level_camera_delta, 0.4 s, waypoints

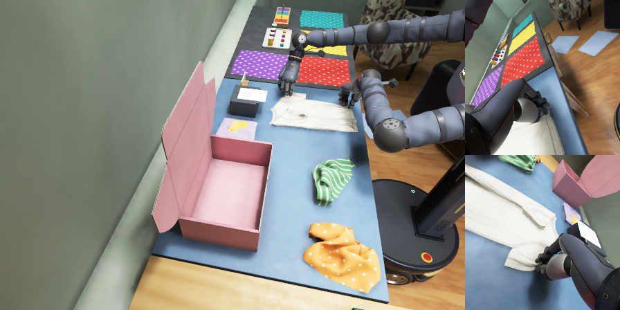R 253 772 1092, 0 100 0, -44 0 -90, 0, tips 14 37 125, 22 49 125, 6 50 126, -12 47 122, -28 49 109. L 501 772 1002, 0 100 1, -2 1 -100, 0, tips 13 -42 124, 22 -52 126, 1 -51 126, -12 -47 121, -28 -49 109. Base. Camera 1588, 0 73 68, 100 1 0

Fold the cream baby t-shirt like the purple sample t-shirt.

R500494498500500499500t506541477i497479489m499486493r500500500l500501500 L498499500498499499500t507461477i497525488m504513493r500500500l500500500 B500500500
